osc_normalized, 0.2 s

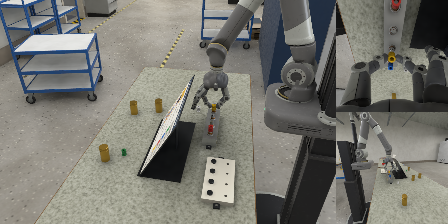R 392 -41 132, 0 0 -100, 99 11 0, 16, tips 0 -21 176, 30 95 177, 0 18 178, -30 95 177. Base. Camera 232 1167 854, 26 -80 -54, -95 -30 -2

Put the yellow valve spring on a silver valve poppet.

[0.000, 0.001, -0.028, 0.004, -0.004, 0.004, 0.99, 0.000, 0.000, 0.000, 0.000, 0.000, 0.000, 0.000, 0.000, 0.000, 0.000, 0.000, 0.000, 0.000, 0.000, 0.000]
